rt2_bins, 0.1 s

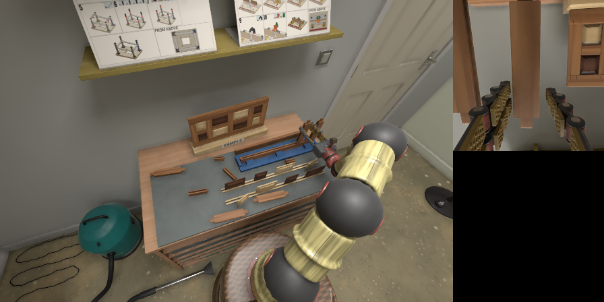R 571 -514 200, 100 -5 0, 5 100 -1, 50. Camera 46 156 949, 57 -22 -79, -36 -93 0

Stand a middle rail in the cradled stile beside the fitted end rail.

0 128 129 137 128 128 128 159
